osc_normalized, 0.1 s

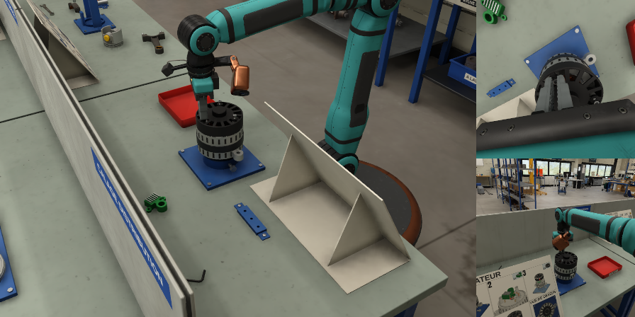R 537 91 187, 0 0 -100, -7 -100 0, 8. Base. Camera 765 1186 894, -23 -76 -61, -96 29 -1

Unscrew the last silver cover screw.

[0.000, 0.000, 0.000, 0.002, -0.001, -0.158, 1.00, 0.000, 0.000, 0.000]
